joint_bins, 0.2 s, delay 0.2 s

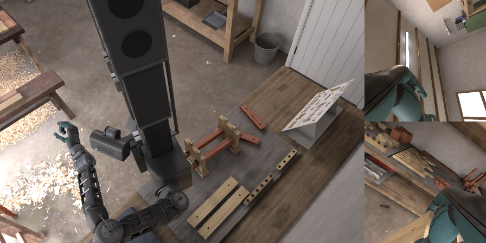R joints -55 29 10 117 66 -75 -114, 89 -302 536, -1 0 -100, -25 97 0, 34, tips 15 14 124, 15 81 125, 6 45 62, -10 43 55. L joints 120 14 -95 110 -33 -27 84, 391 -264 1267, 69 -72 0, 64 61 -47, 22, tips 16 -21 124, 15 -72 125, 7 -43 74, -10 -40 66. Torso joints 226. Base. Camera 111 643 2323, -20 -53 -83, -90 43 -6

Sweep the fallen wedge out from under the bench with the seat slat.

135 121 118 111 121 136 117 51 128 128 128 128 128 128 128 128 128 128 128 128 128 128 128 128 128 128 128 58 128 128 128 128 128 128 128 128 128 128 128 128 129 128 128 128
